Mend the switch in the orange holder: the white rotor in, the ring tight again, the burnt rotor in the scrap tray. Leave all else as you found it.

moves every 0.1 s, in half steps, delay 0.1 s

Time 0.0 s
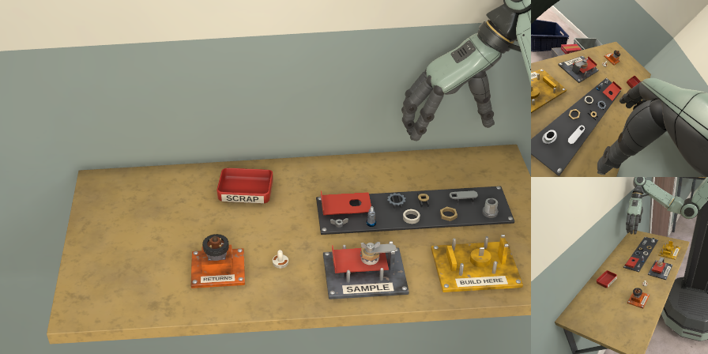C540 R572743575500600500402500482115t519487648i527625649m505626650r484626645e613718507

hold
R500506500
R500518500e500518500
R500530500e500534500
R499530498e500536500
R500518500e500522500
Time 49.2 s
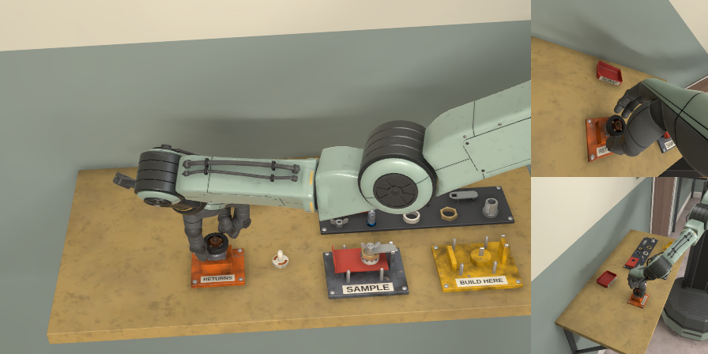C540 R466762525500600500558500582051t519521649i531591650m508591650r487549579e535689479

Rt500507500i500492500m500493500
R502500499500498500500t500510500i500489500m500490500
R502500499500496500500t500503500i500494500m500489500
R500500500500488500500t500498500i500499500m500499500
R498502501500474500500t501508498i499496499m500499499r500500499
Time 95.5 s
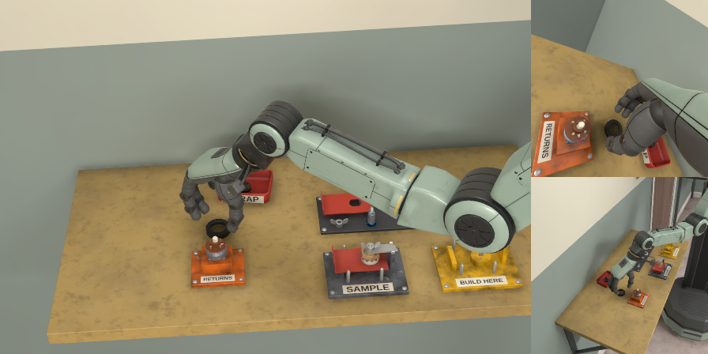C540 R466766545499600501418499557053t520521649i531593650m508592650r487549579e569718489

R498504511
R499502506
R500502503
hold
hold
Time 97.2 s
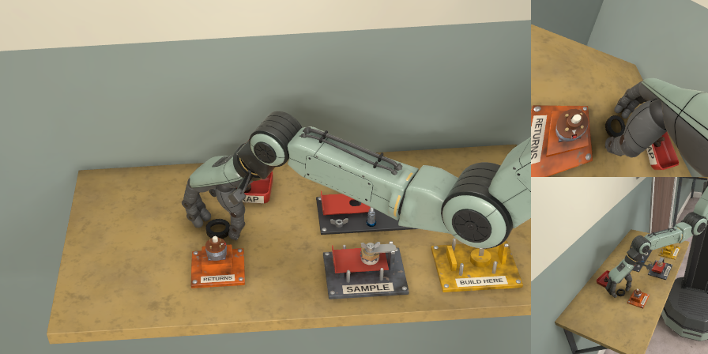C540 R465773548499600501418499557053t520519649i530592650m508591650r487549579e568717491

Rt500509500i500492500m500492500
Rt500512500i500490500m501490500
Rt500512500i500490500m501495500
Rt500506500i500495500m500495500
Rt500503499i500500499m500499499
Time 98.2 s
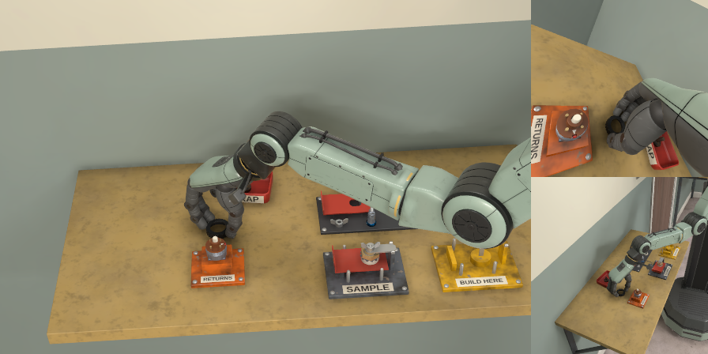C540 R466773548499600501418498557036t520527648i531583650m508582650r487549575e568717491

R500494500r500500497
R500486500500498500500r500501497
R500478497500492500500
R502458486502472503500r500501497
R503442470504450505500
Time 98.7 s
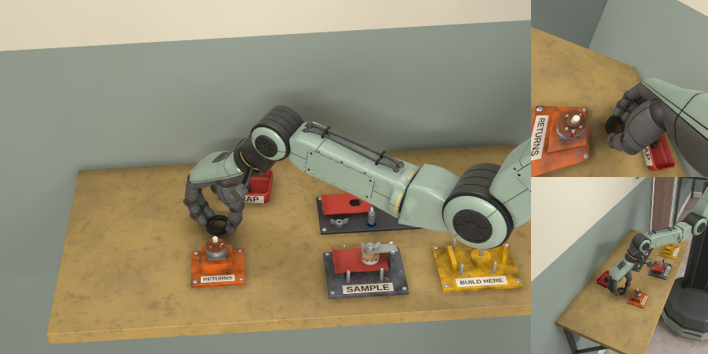C540 R466768546498600501413497549036t520527648i531582649m508582650r487550571e570718491

R505440459502438506500m500495498r500501497
R505450452500432507500
R505456452499430508500
R503458450497430510500t500508499i499497500r500501499
R505460446497430510500
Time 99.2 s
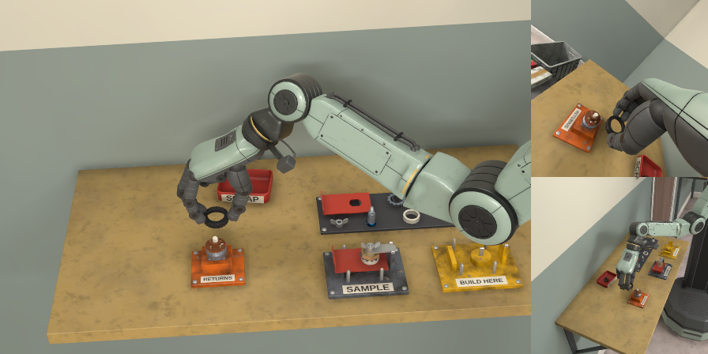C540 R467754534490599499401490488036t520527648i531582649m508582650r487551568e571718495

R505468446496432508500
R504498462496446505500
R501530482495464504500
R500540493496482501500
R500530500
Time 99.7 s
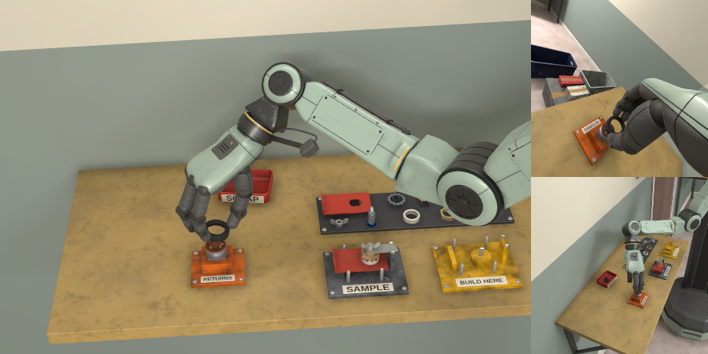C540 R468755525487599492415485450036t520527649i531582650m508582650r487552567e568714499

R500516500
R502504499500500500500
hold
hold
R498504501493500498500
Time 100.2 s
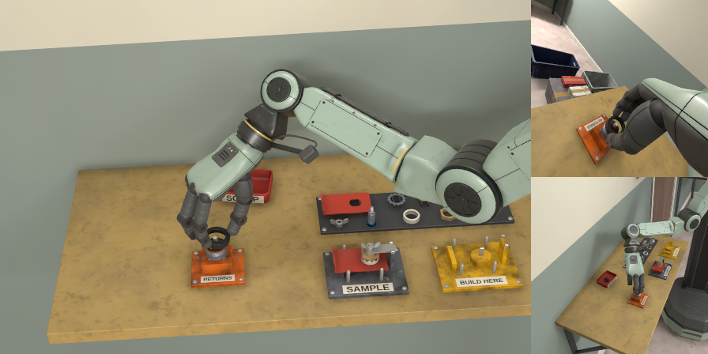C540 R468757525487599492416484449036t520527649i531582650m508582650r487552567e567713499

R498508501488500497500
R500508503490500497500
R498506501
R496502498
R495502496
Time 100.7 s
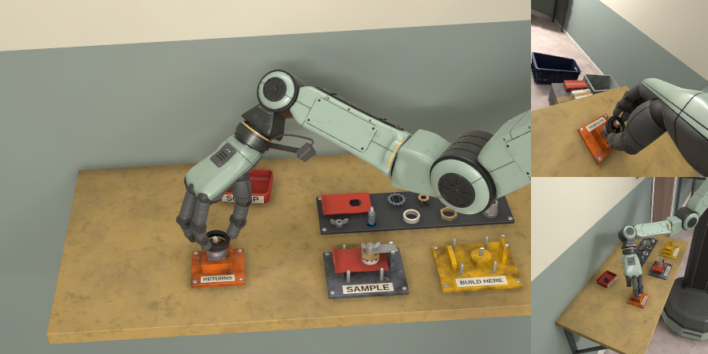C540 R467759525489598485415483450036t520527649i531582650m508582650r487552567e565711502

R495502496504500495500
R495502496507498490500
R496502498509500486500
R496502498508500484500
R499502498505500489500
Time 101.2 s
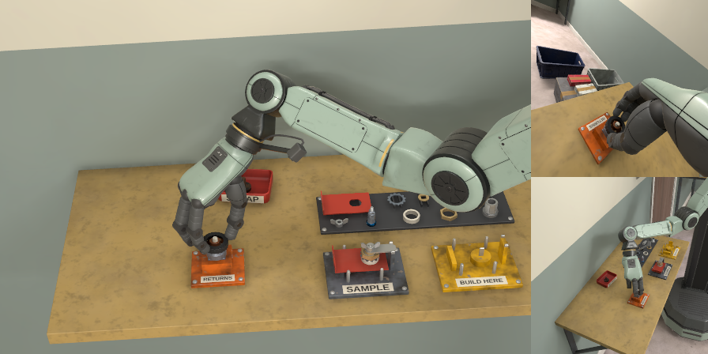C540 R466760525499600491414494449036t520527649i531582650m508582650r487552567e561708501

R500500500502500496500
hold
hold
R500502500500516500500t499510498i500496499m500494498
R502502499500536500500
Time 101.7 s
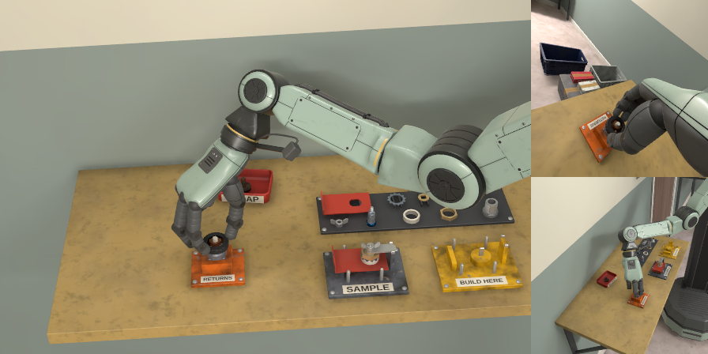C540 R466760525500600492413496450036t520527649i531582650m508582650r487552567e561707501

R502502499500554500500t499509498m500495498
R502502499500566500500t501510498m500494498
R502502499500568500500
R502502499503568500500
R502502499503568500500
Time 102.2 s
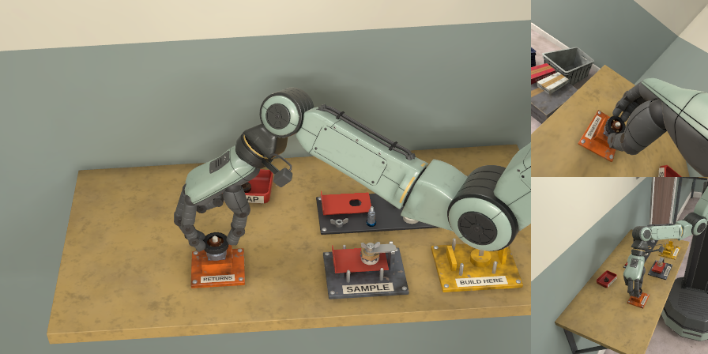C540 R466760525496600493400497509035t519527648i531581650m508582650r487552567e572720488

R502502499500566500500
R502502499500564500500
R502502499502562499500
R500504497502562499500
R500502497502564499500
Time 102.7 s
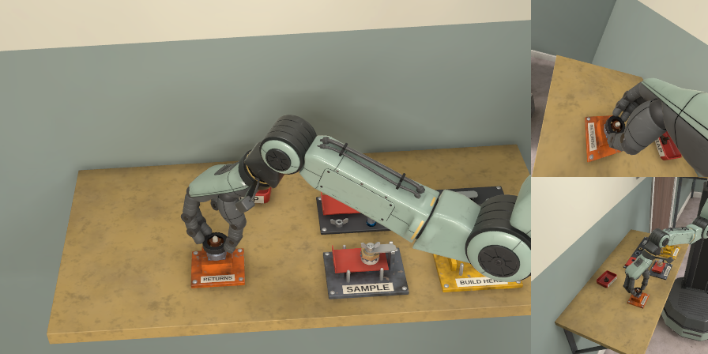C540 R467760525493600497420496560035t519527648i531581650m508582650r487552567e575724480

R502502499502566499500
R500504497499566498500
R500504497499568498500
R500502497500572497500
R500502497500574497500
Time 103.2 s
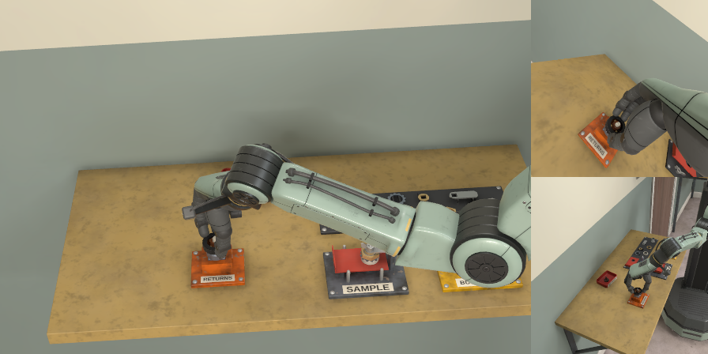C540 R467760525492600501472497596035t519528648i531582650m508582650r487552567e568721475

R500504497499572498500
R500502497499568498500
R500502497499562498500
R499502498499552498500
R499502498499544498500
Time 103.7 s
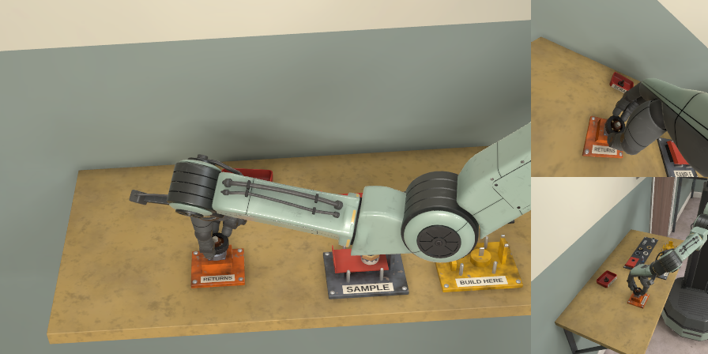C540 R467760524494600506534497594035t520528648i531582650m508583650r487552567e549707474

R499502498499540498500
R500502500500536500500
R502502499500524500500
Rt501509499i499496499
Rt501510498
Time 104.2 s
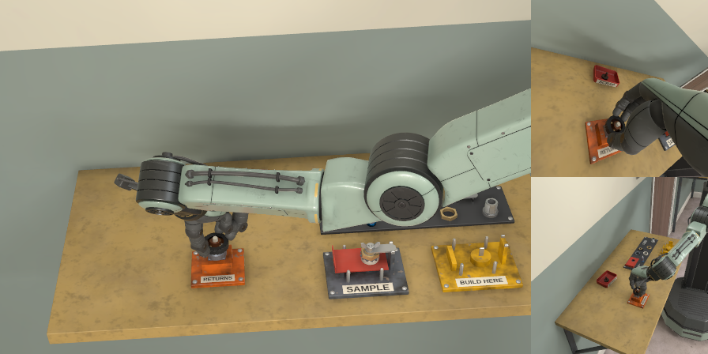C540 R467760524497600507561496579035t520528648i531582650m508582650r487552567e537692477

hold
R500500500500500500500
hold
hold
hold
Rt500509498
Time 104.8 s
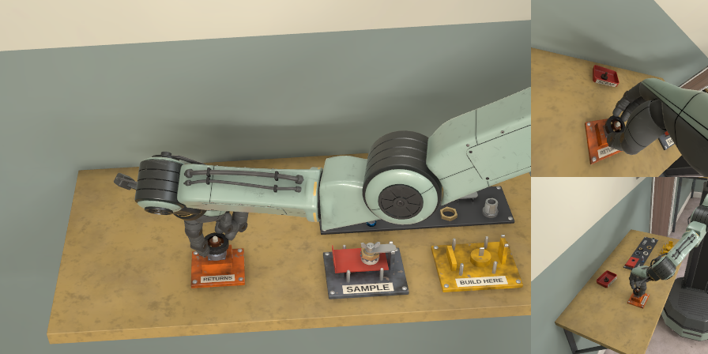C540 R467760524497600507561496579035t520528648i531582650m508582650r487552567e536692477

Rt500504499i499498499m500497499
R502502499499498498500t500500501i500501500m500501500
Rt500499500
R500502500500494500500i500501500m500501500
R500504500498480501500t500500499i500501500m500501500
R500502500498464501500t500499500i500502500m500502500
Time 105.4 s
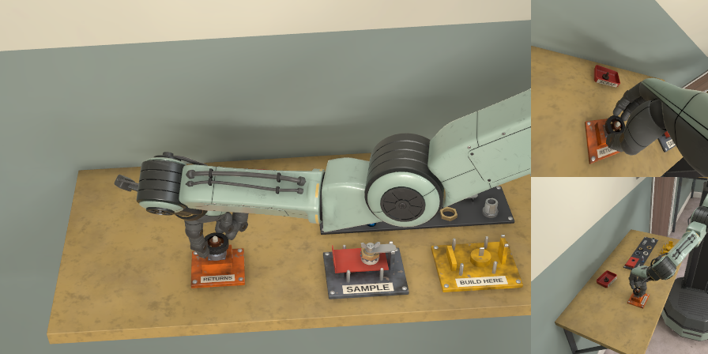C540 R467761524497600506555497583039t521526648i531584650m508584650r487552567e539695476

R500502500500458500500t500495500i500506500m500507500r500499501
R500500500500456500500t499494500i500508500m500507500r500498506
R500500500500448500500i500506500
R501500502500438500500t499499500i500502500r500499507
R501500502500432500500t499501500r500499506
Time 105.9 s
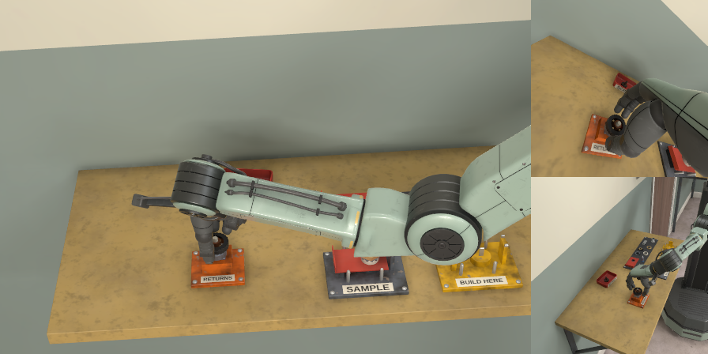C540 R467761524495600504517497599052t520520648i531591650m508591650r487550573e551708474

R501500502500430500500r500499506
R500500503500428500500
R498502501500428500500
R498502501500432500500
R500500500499436498500
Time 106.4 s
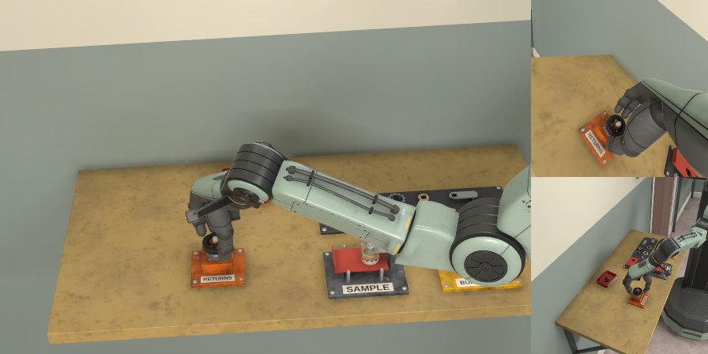C540 R467761524496600500451498587051t519521648i531591650m508591650r487548580e568721476

R500500500499436498500
R498502501500436500500
R500500503498438501500
R500500503498438501500
R498500501500436500500
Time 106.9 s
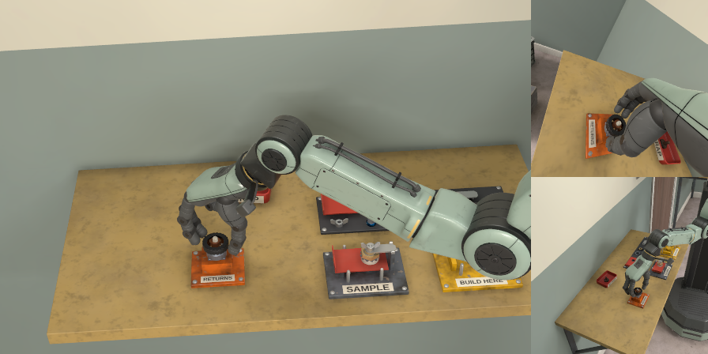C540 R467761525498600499410498544051t519521648i531591650m508591650r487548580e574723481

R498500501499436498500
R498500501499436498500
R498502501500434500500
R500502500500432500500
R500500500499430498500
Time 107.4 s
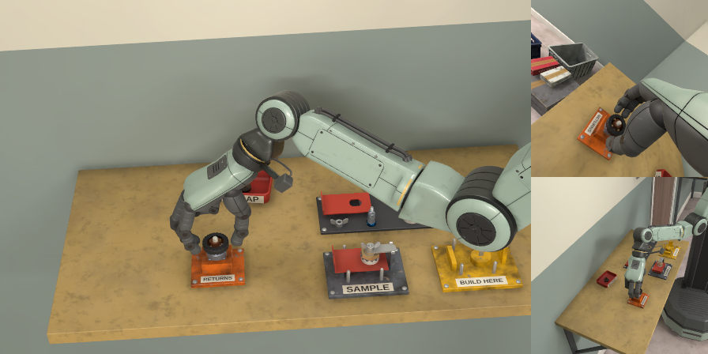C540 R466762525499600499401499483051t519521648i531591650m508591650r487549580e570718490

R500498500499428498500
R500498500500434500500
R500500500500442500500
R500500500502446499500
R500498500500456500500
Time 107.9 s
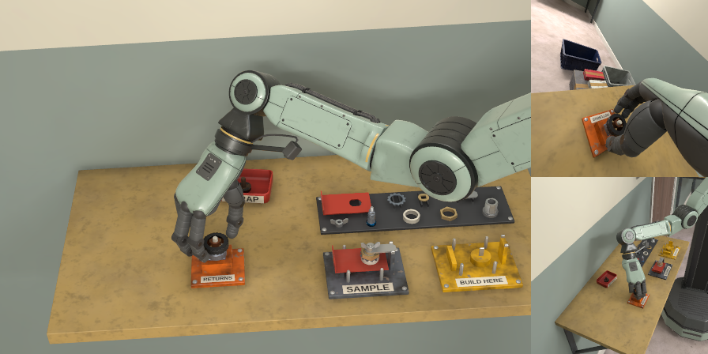C540 R466762525500600500433500426051t519521648i531591650m508591650r487549580e555701504

R499498498500478500500
hold
R502500499
hold
hold
